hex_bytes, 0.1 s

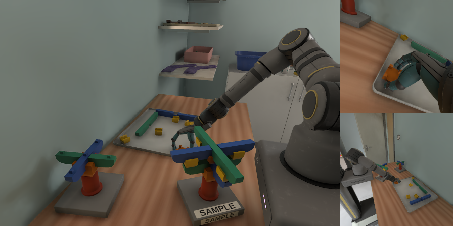R 57 469 668, -15 94 -31, -89 0 45, 53, tips 13 7 104, 18 72 105, 3 72 105. Base. Camera 492, 1 42 91, 100 -2 0

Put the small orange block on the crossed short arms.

7F980380F800800800581800800800800800800800800800800800800
